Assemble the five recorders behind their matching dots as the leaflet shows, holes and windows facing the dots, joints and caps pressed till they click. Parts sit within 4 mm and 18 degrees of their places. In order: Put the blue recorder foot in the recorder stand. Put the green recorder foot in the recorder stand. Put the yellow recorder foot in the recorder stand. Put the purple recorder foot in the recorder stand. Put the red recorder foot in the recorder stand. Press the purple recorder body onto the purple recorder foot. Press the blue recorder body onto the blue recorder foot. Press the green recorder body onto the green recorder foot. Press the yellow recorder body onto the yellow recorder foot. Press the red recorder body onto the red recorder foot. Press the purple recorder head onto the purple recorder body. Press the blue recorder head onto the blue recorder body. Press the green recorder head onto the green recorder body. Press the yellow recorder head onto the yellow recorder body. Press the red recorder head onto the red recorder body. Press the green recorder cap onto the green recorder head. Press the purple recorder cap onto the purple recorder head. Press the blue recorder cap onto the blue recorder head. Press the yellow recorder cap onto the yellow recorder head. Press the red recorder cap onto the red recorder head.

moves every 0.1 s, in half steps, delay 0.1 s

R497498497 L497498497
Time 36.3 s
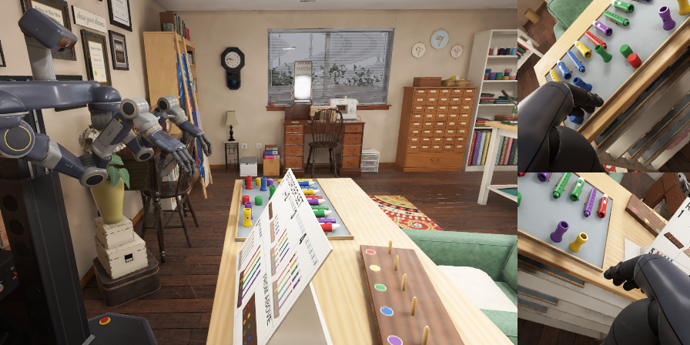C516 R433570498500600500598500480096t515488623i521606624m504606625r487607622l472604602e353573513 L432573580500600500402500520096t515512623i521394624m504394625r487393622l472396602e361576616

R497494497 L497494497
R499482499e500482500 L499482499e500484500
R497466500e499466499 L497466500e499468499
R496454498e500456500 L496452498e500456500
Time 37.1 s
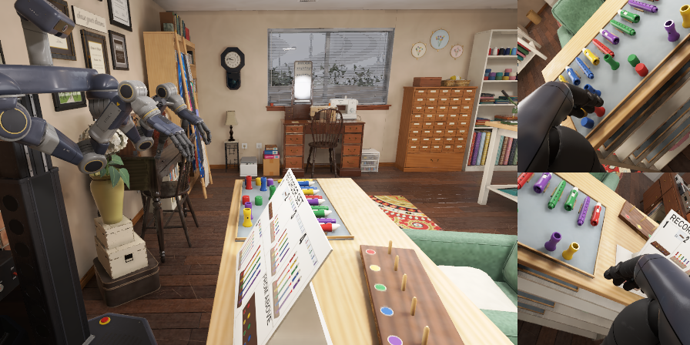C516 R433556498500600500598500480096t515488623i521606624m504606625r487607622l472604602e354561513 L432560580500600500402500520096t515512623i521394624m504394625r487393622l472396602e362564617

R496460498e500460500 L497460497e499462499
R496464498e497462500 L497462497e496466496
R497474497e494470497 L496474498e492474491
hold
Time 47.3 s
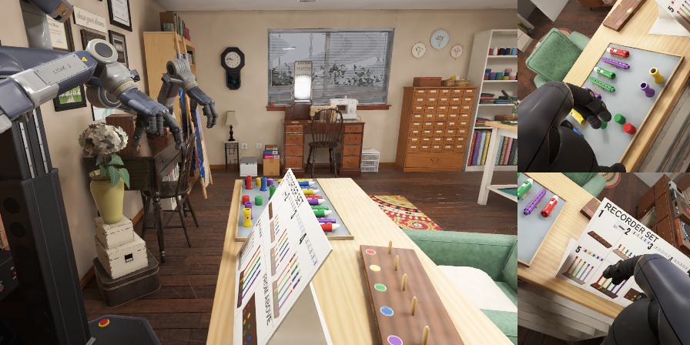C516 R438537449500600500599500488096t515488623i523606624m506606625r490540566l478539560e378512384 L448538553500600500411500545050t515485624i524421625m506421625r490460566l478461559e393537615

B528490557
B531489563
B533489569
B535488573
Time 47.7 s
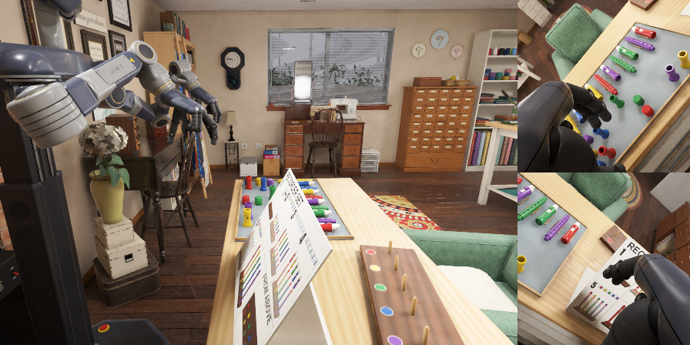C516 R459537464500600500600500506096t515488623i523606624m506606625r490540566l478539560e409512388 L450538568500600500404500528050t515485624i524421625m506421625r490460566l478461559e385537618

B536487576
B537487578
B538487579
B538487579
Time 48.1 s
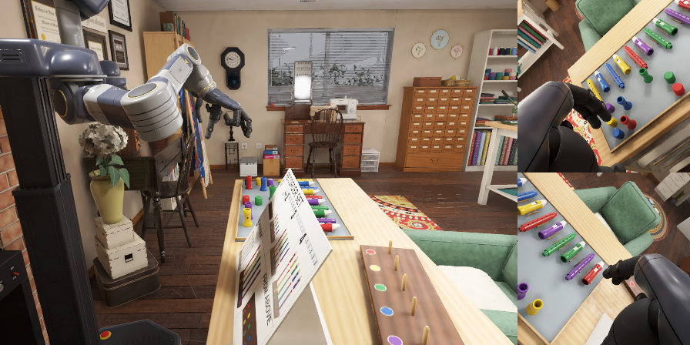C516 R480537488500600500596500529096t515488623i523606624m506606625r490540566l478539560e450512403 L447538587500600500400500505050t515485624i524421625m506421625r490460566l478461559e372537621

B537487578
B536488575
B534488570
B532489565
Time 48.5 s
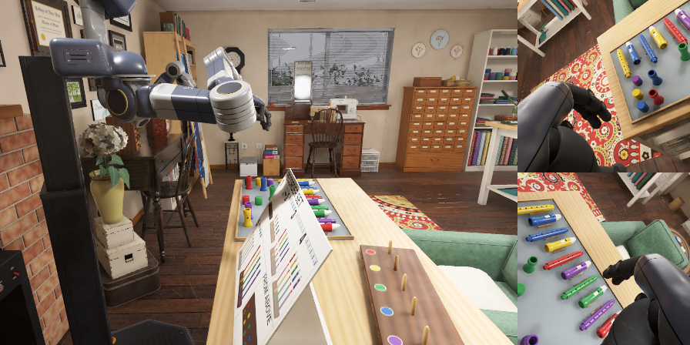C516 R496537517500600500586500551096t515488623i523606624m506606625r490540566l478539560e486512427 L441538605500600500402500482050t515485624i524421625m506421625r490460566l478461559e359537620

B528490559
B525491552
B521492545
B517493536
